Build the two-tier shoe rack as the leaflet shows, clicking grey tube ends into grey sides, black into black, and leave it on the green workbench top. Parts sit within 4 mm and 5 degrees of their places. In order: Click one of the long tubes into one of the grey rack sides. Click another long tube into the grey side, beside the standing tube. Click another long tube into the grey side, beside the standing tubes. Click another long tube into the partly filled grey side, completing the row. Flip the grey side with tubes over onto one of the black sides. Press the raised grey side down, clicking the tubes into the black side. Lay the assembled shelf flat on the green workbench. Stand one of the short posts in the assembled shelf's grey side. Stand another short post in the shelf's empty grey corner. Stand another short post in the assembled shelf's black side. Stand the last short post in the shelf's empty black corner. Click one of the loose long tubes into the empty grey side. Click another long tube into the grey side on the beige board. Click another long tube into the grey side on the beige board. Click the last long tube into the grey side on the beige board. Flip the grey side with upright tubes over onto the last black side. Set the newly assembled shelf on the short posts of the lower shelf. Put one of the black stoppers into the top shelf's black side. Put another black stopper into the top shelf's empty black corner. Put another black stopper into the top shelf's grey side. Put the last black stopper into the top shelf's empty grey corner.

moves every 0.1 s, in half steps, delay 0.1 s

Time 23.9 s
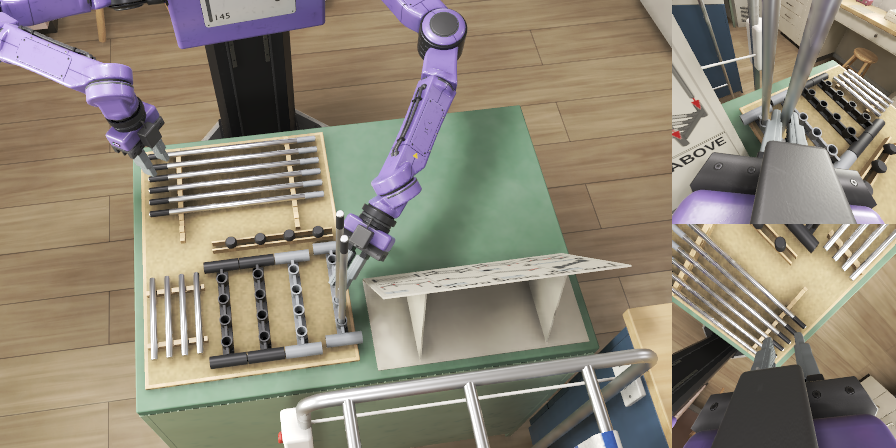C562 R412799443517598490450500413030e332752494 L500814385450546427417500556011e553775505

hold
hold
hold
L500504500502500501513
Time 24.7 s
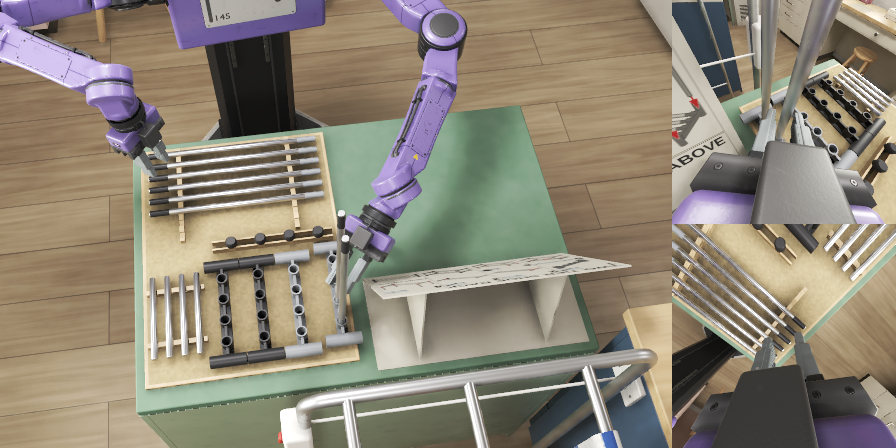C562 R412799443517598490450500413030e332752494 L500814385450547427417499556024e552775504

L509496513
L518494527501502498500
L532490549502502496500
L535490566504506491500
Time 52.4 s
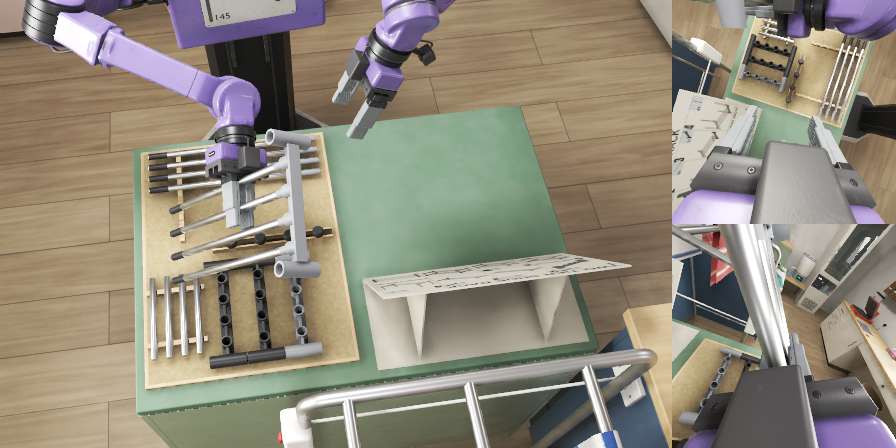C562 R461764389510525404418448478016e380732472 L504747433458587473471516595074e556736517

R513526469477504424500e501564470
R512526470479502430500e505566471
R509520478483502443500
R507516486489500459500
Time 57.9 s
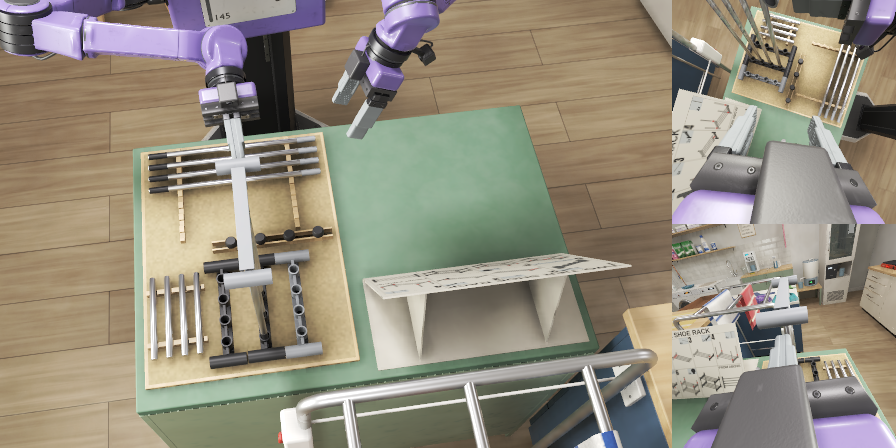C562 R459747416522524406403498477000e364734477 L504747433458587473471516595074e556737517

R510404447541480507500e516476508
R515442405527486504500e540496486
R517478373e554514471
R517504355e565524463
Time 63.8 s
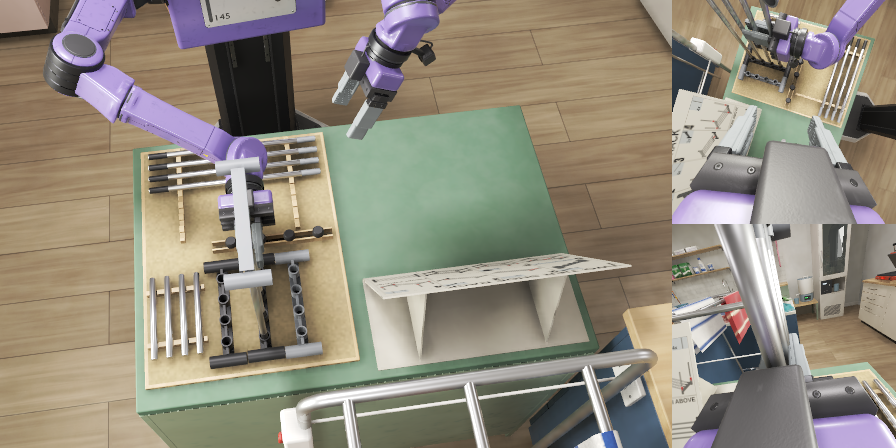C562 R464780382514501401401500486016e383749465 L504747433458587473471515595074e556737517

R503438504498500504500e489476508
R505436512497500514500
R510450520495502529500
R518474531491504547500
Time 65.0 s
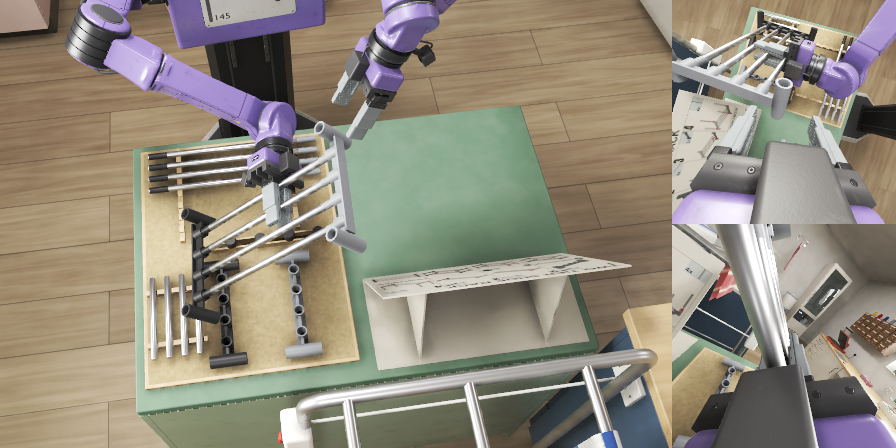C562 R478777401511499401442419495016e400736470 L503748432457586474472515595074e556737516

R578534573492492576500e576492521 L462566459509510518500
R589534579492488572500e578498522 L448598451515510514500
R589532577493486565500 L441614447517508511500
R575526565493486552500 L437612456515504505500
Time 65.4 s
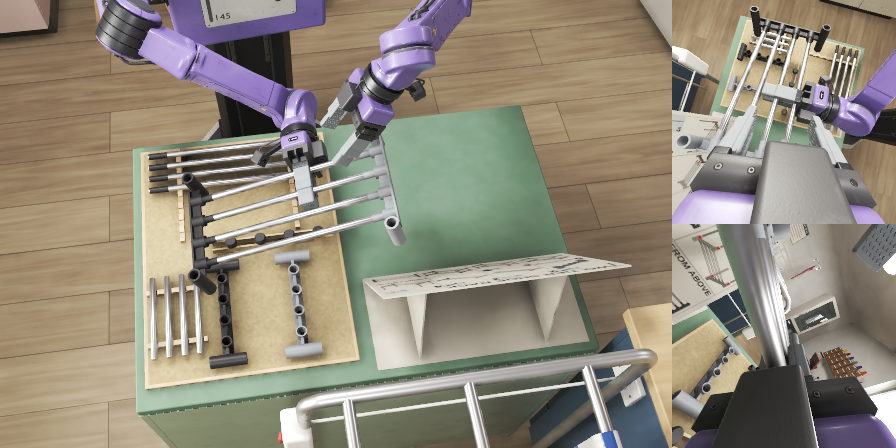C562 R492783414517500401483401497016e413735474 L496762424448584483477505597074e551744508

R556518549493488537500 L438598468510502503500
R531508528 L450570480e476532475
R514502513498496508500 L465546490
R503498504 L480522495
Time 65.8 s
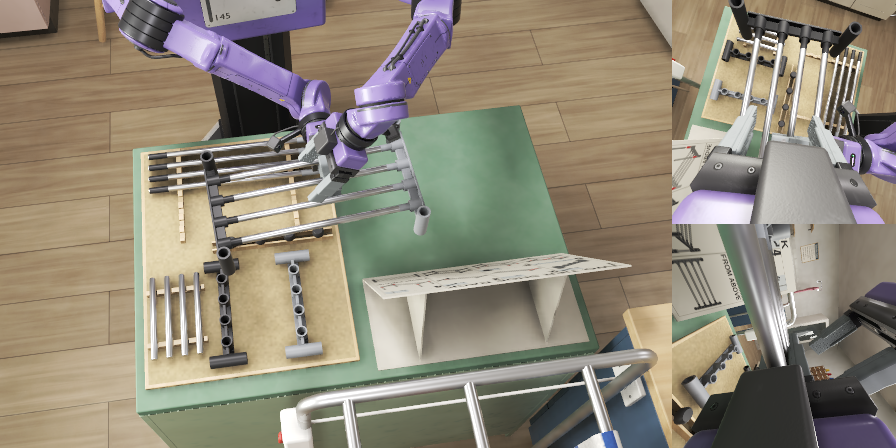C562 R499785420522500402499400500016e419735477 L486776420447584488478500597074e546750502

hold
hold
hold
hold
hold
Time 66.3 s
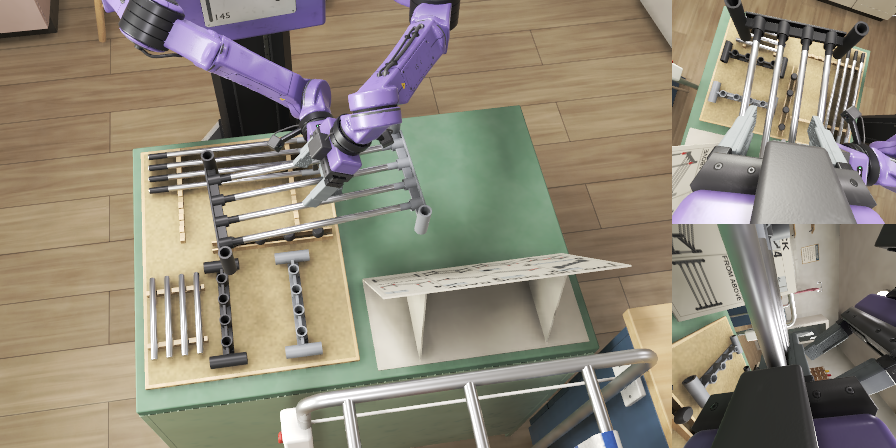C562 R499785420522500403500400500016e420735477 L485777419447584487477501597074e545750502

hold
L497510501
L496522500502500501500
L491544500
L490554497502498501500
L490554497
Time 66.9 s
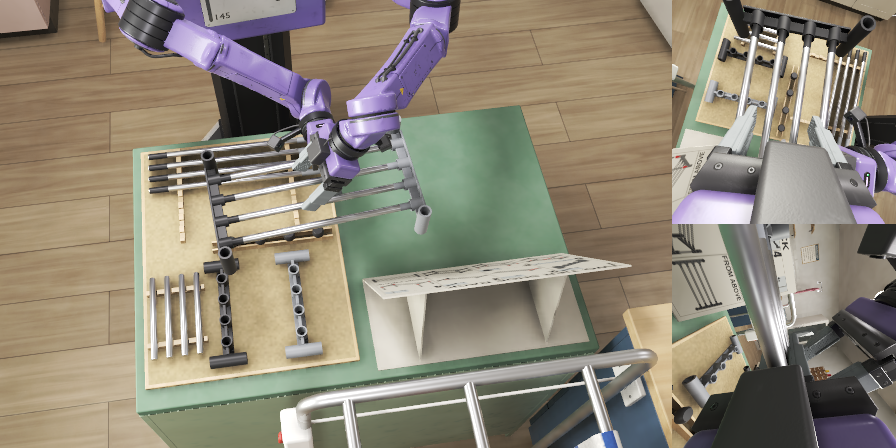C562 R499785420522500403500400500016e419735477 L484783419447584488477500597074e546753502

R499500502499500502500 L492540498
R499498502 L496522500
L497510501500500500460
L500500500500500500460
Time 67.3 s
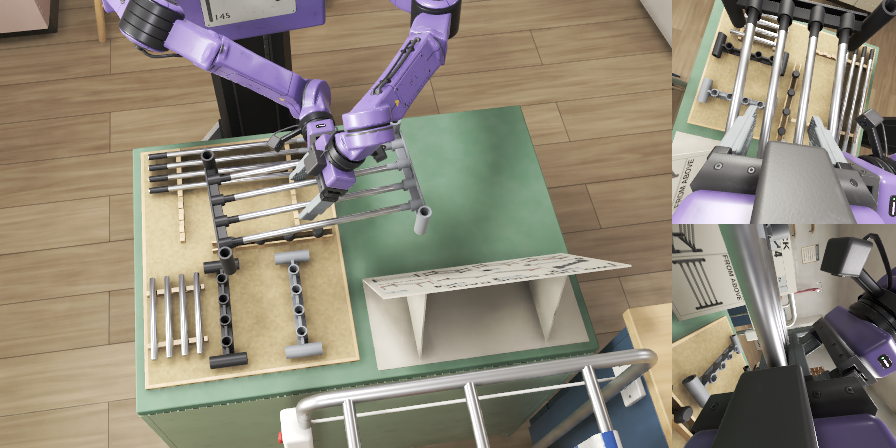C562 R499785420522500403500400500016e420735477 L483788419447584488477500597066e546755502

L500496500500500500460
L500498500500500500460
L500498500500500500460
L499498502500500500460
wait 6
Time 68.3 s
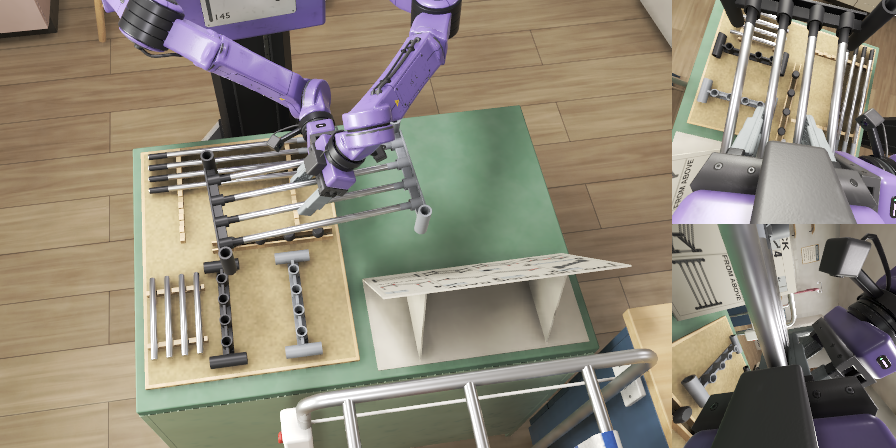C562 R499785420522500403500400500016e419735477 L483788419446583487477500597055e546754502

hold
R500500500500500500516
hold
hold
R499500502
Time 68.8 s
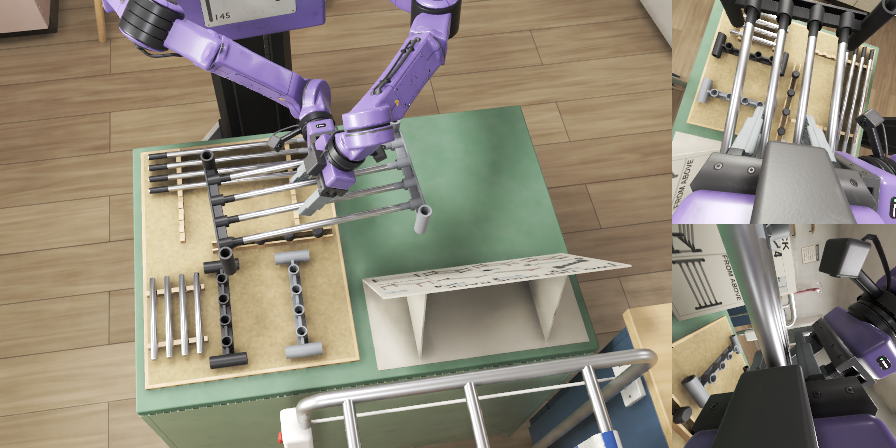C562 R499785420522500403500400500032e419735477 L483788419446584488477499597055e546754502

R498500504
R496500518
R491498536e495496502
R483498572501500498500e493488505
R474496599504500497500e489480508
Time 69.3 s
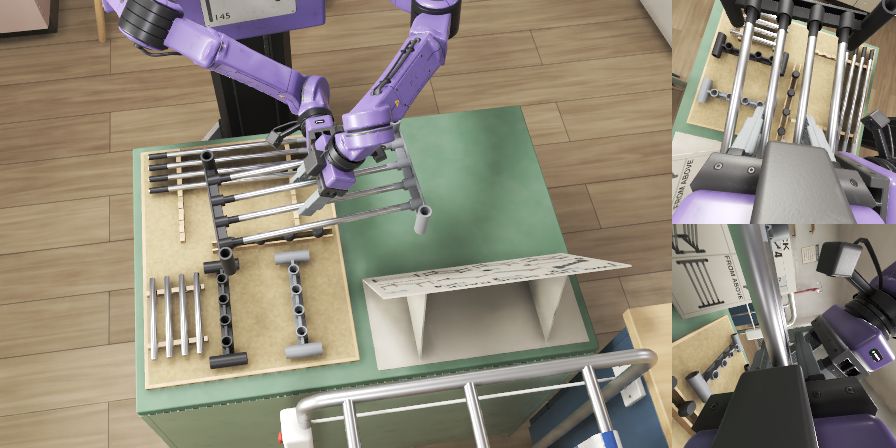C562 R498785425523500403500400500032e419734477 L483788419446584488477499597055e546755502

R456488605511502492500e472468507
R439478588522504486500e447460503 L502500501
R419472547536510475500e408460493 L513510504499502502500
R404472509549514468487e375468488 L527526509499504502500
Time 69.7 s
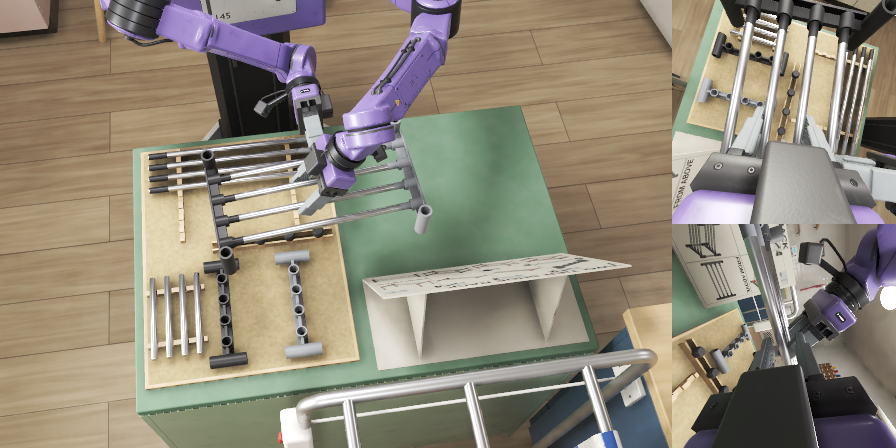C562 R489782441522510403493401489032e411728478 L484789419446583488477499597055e547755502

R396484472556524463500e361486484 L557550521499508502500
R393500450557530461500e366504484 L584572534499510502500
R395522431555538460500e384522483 L609582551499510502500e583552558
R400540422552544461500e401534483 L622582564499508502500e589550572
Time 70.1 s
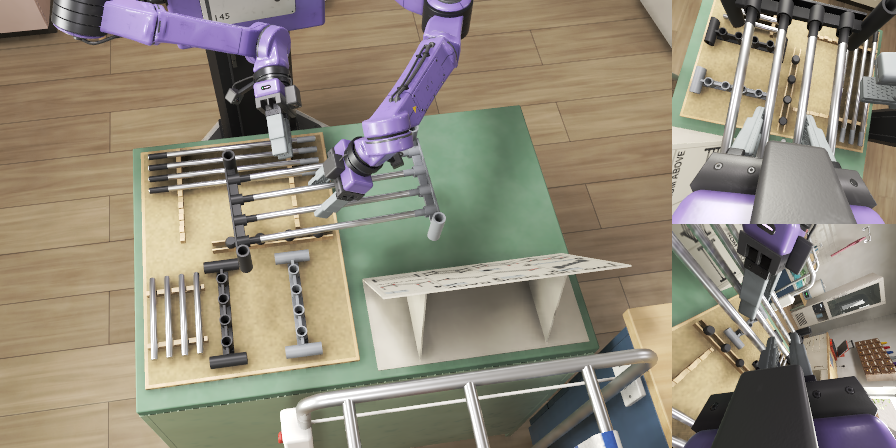C562 R471782434512538408468414461019e388727475 L496799424444582490482500598055e557761508

R404556413550548462500e421544484 L628574575500506500500e588542585
R406566410545550462500e435550484 L631568583e581532595
R409576404542552460500e444554482 L633560589501504498500e574526600
R411582404540552459500e455556483 L633554591e563520604
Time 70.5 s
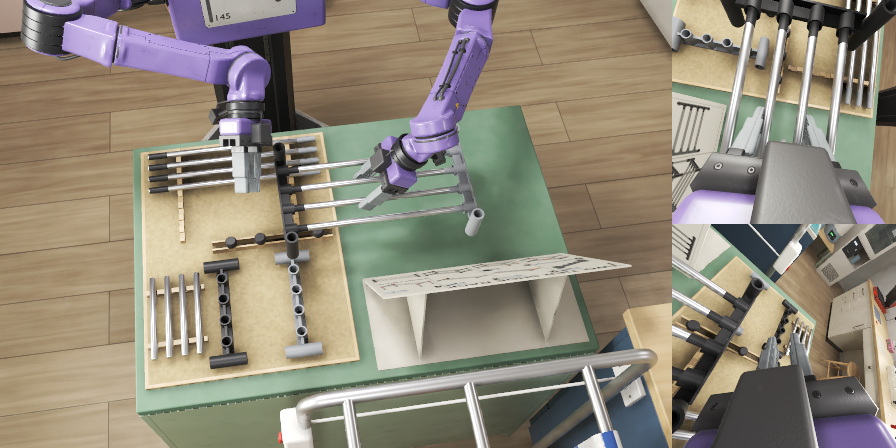C562 R455792418498561421437438453019e375735472 L518812438444582490485501599055e571768524

R415586401538554458500e464558483 L633552593e554516604
R417588400538554458500e472562484 L628552593504500497500e541512602
R422588400535554459500e481562484 L612556581
R427590402534550458500e490562484 L588558565
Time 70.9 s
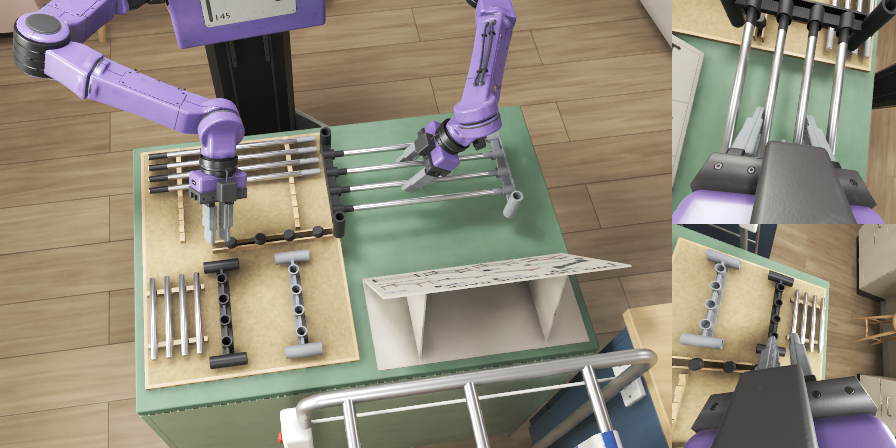C562 R441808401493579439412466467019e370746469 L540821454445583491485501599055e580771542

R438590417526544464500e496560485 L556554541
R450586433520534472500 L530544521
R469570458511522483500 L512526508
R485550480504510491500 L503512504
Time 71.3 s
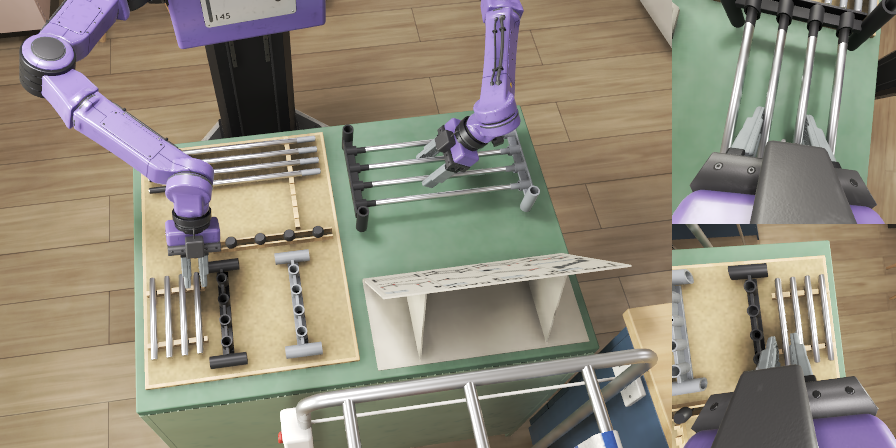C562 R431823388495588453402487485019e371755466 L547830459445583492486500599055e581772546

R498528495
hold
hold
hold
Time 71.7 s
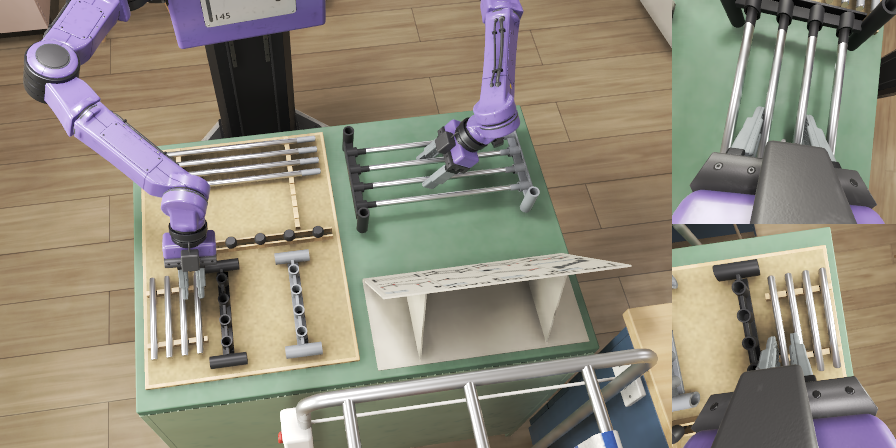C562 R431826387496588453402488486019e371757466 L547830459445583492485500599055e581773547

hold
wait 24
R500518500501500498500 L500502500498500499500
R500536500 L500508500
R500552500 L500516500496502498500
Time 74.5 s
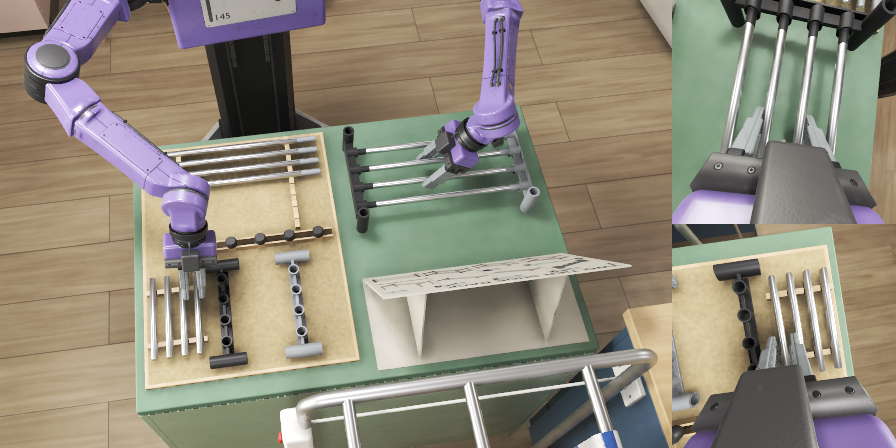C562 R431829387497588453402489486019e371758466 L547831459445583491485501599055e581773547

R501550498e507526495 L501520498
R500534500 L501520498
R500518500 L500516500
hold
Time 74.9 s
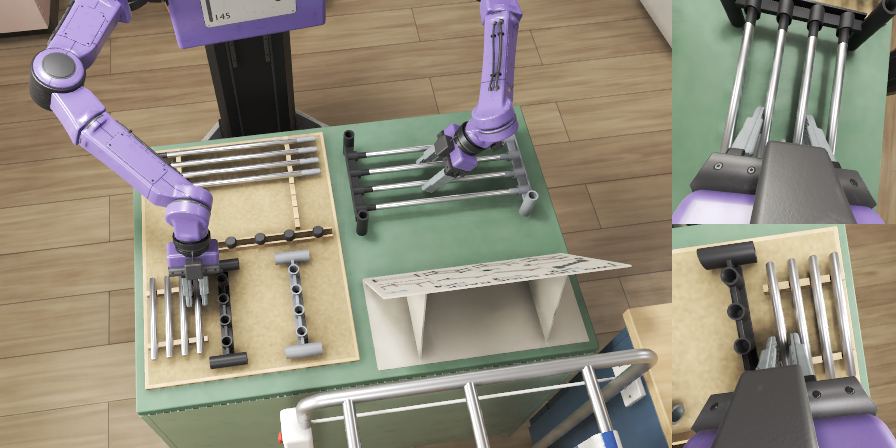C562 R431836387497588453402489486019e372761465 L547834459446583491486502599055e581773546

hold
hold
R500500500500500500481
hold
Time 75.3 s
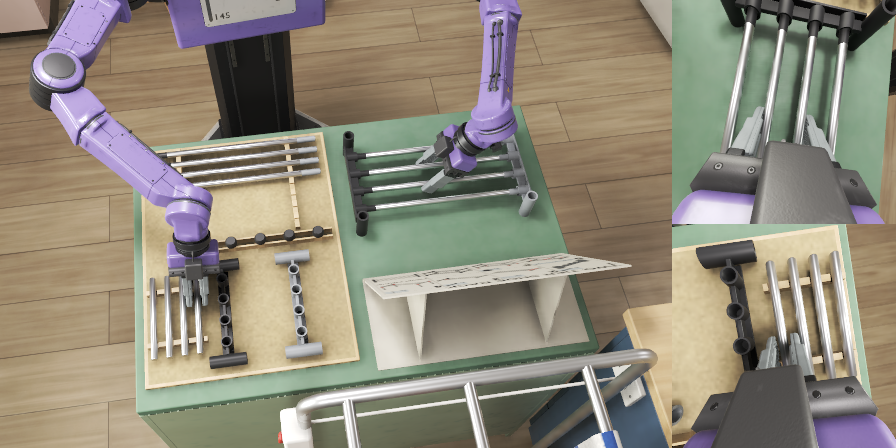C562 R431836387497588453402489486012e372761465 L547834459446583491486502599055e581773546

hold
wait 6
L500502500500500500519
hold
hold
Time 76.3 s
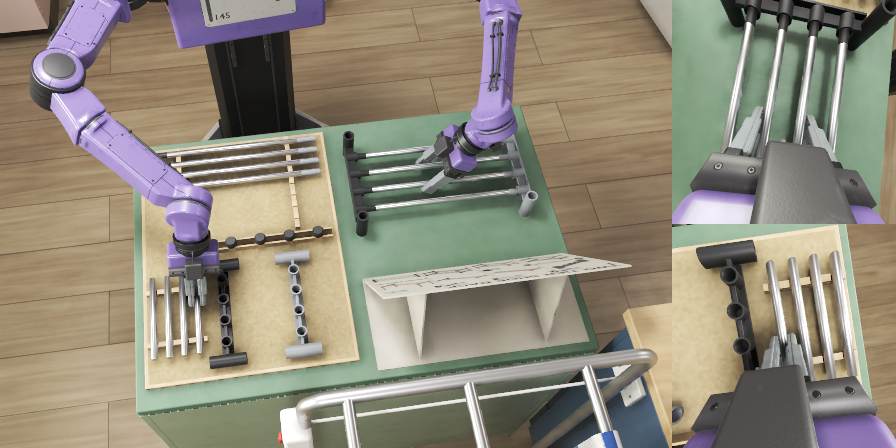C562 R431836387497588453402489486011e372761465 L547834459446583491486502599074e581774546

hold
R500498500 L500496500
R500490500 L500486500
R500478500 L498470499
R501460503 L492442494502496505500
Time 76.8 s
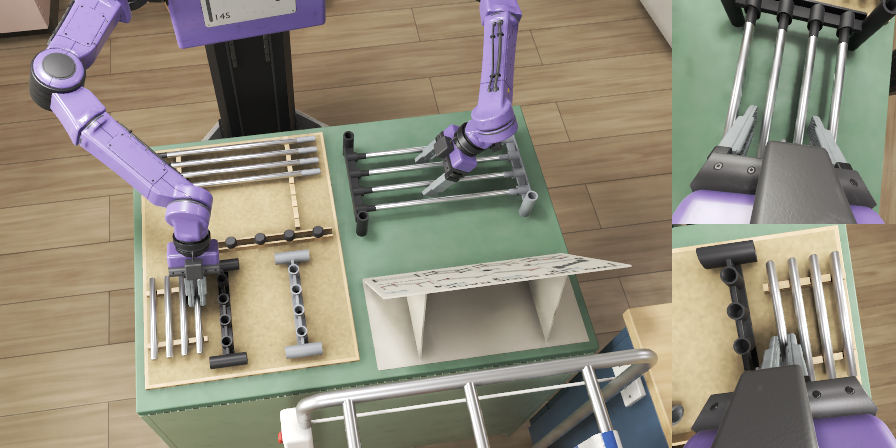C562 R431835387497588453402489486011e372760465 L547833459446583491486502599074e581773546

R506446505496498498500 L483418485506492510500
R521440517486492493500e472478511 L465400467514484522500e492486470
R541446529475482488500 L445392449523474531500e485488448
R568454548464470483500 L427392431533466543500
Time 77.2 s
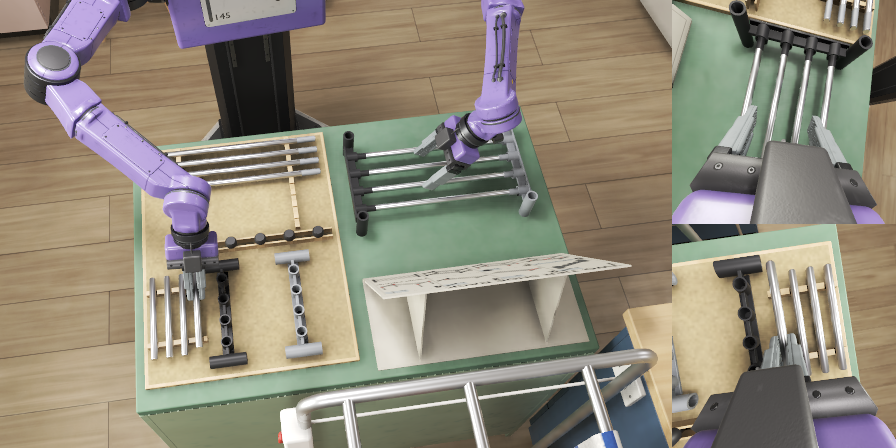C562 R433826389500586449402490484011e368757467 L544820455440579491480496598074e580770542

R588462565459460480500 L419390420538462550460
R607466581457450479500e459508516 L417392415542460551460
R617468593461442479500e468518511 L420392412544460550465
R622466597465436481500e474524507 L424394414548460548500
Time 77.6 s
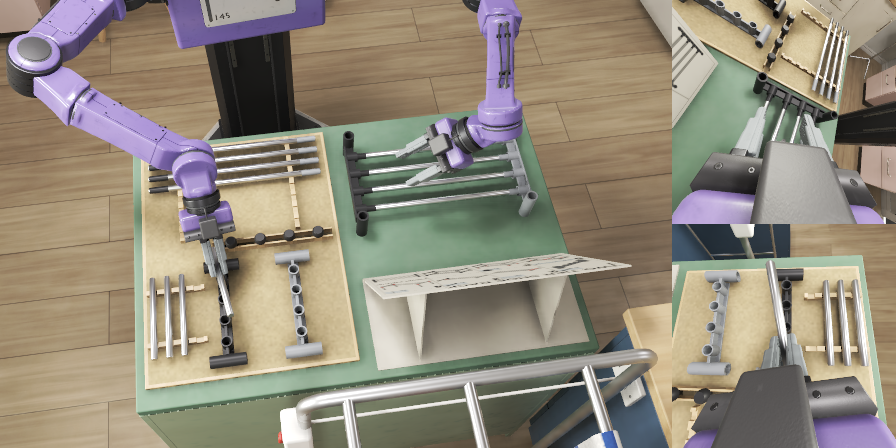C562 R448819400523570433407495463011e361757469 L530801442422562491464467587033e574768529

R622466601471432482500 L428402419548462543500
R618464604474430481500 L432426434542468536500
R615466607476430481500 L436452453533476527500
R608466603479432483500 L447484476521484517500
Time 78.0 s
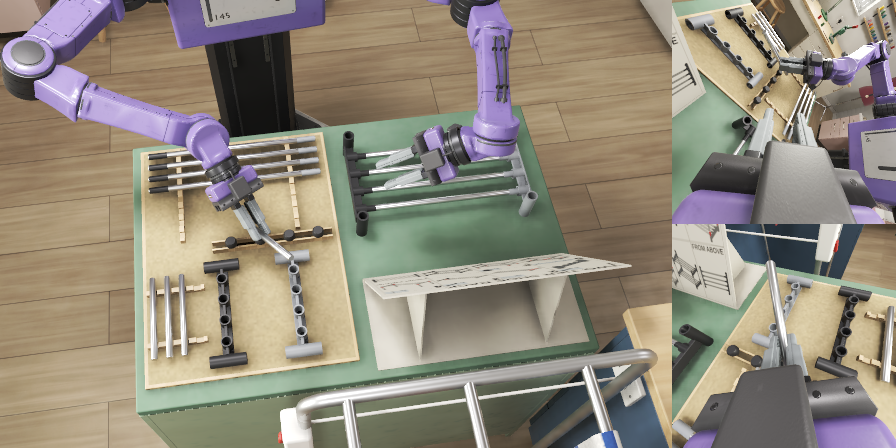C562 R469813418556554438428495430011e359760470 L518785428411544488460436566030e567765518

R598470596481436484500 L461502492511492510500
R576476577486450487500 L479510501
R553484555492464489500
R528492529496480494500
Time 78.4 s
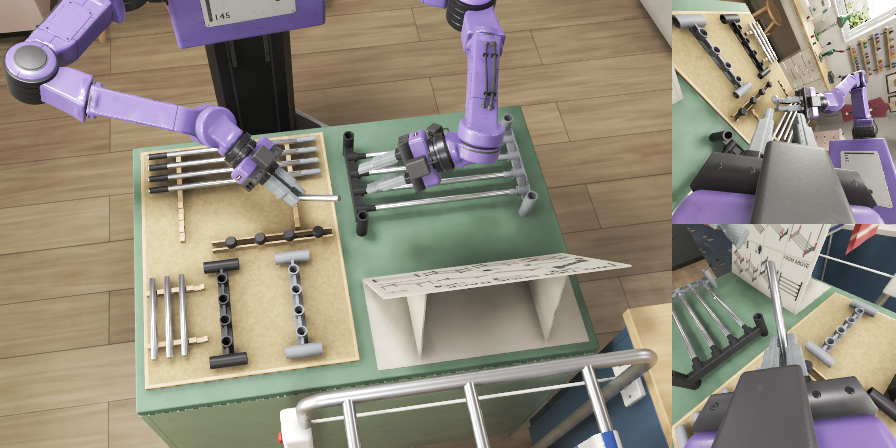C562 R485808434579543457456491411011e361762469 L512785427409539487461429559030e567766518

hold
hold
hold
hold
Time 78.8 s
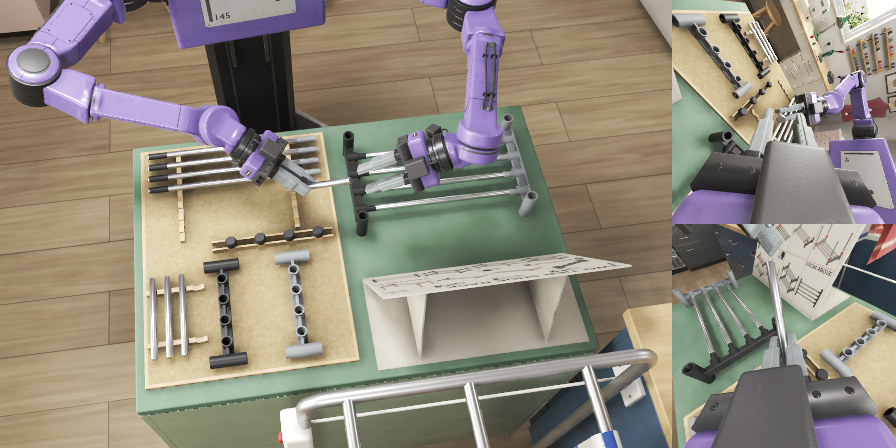C562 R487808436583541461461491408011e361762469 L512785427409539487461429559030e567766518

hold
R500500500
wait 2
L493504501
L487510505
L474520507
L465526512e507514508
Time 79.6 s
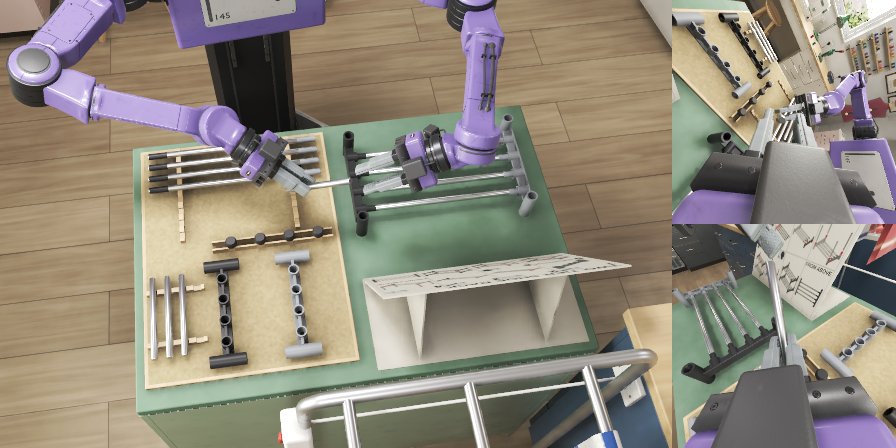C562 R487808436583541461461491408011e361762468 L510786427409539487461429559030e567766518

L458530513e505516507
L458530513e505516509
L466526510e503512504
L476520508
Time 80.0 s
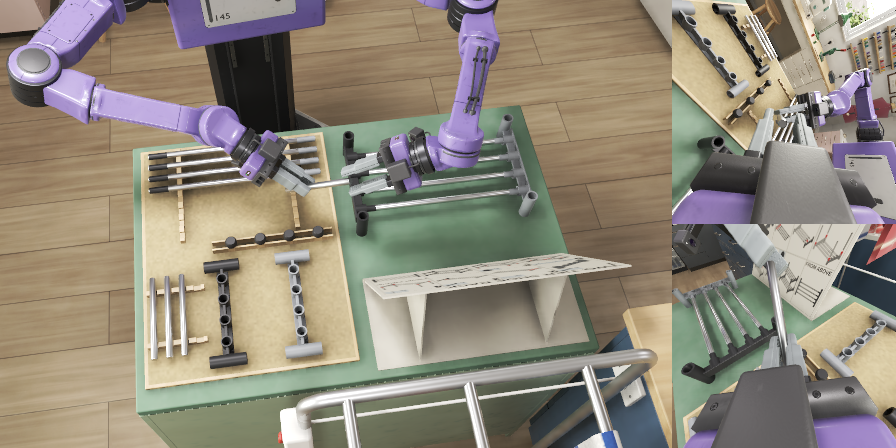C562 R487808436583541461461491408011e361762469 L503792429409539487461429559030e568769519

L487510505
L494504504500500500470
hold
L500498500
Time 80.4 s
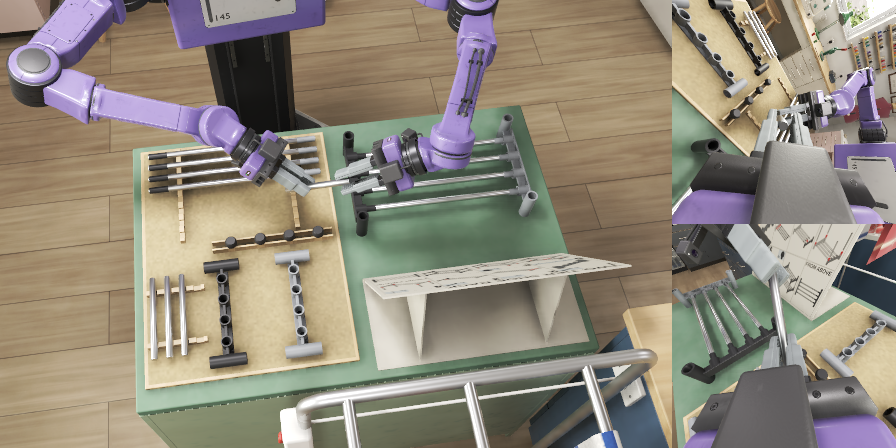C562 R487808436583541461461491408011e361762469 L501793430409539487461429559012e568769519

hold
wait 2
R500500500500500500519
hold
hold
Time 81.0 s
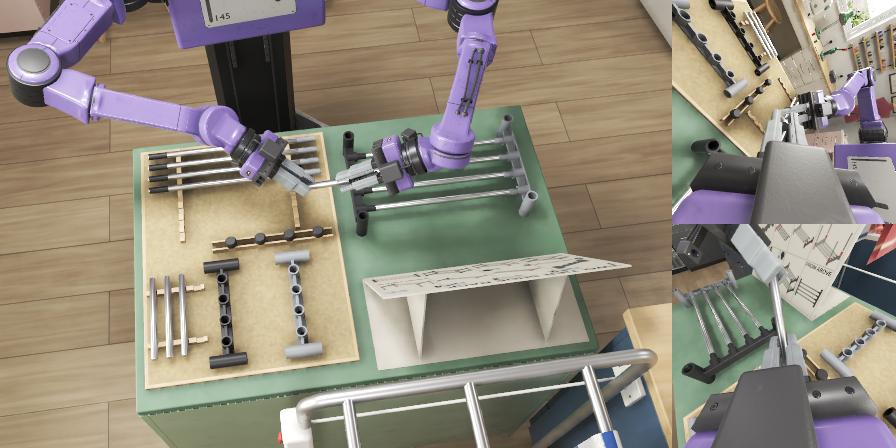C562 R487808436583541461461491408030e361762469 L501793430409539487461430559012e568769519

hold
R494496504
R480490510
R459484511501504503500
R437484507504510506500
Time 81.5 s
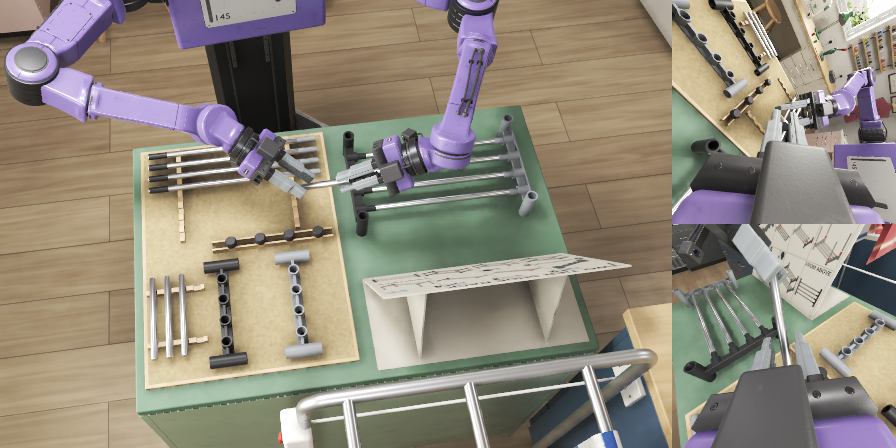C562 R484807437582541461461491408030e359761470 L501793430409539487461429559012e568769519

R422494487510524512500 L510496503499498497500
R414514458518538518500 L527492504499498493500
R412534429524552525500 L561486507496494485500
R412546406528560529500 L598480510494492475500
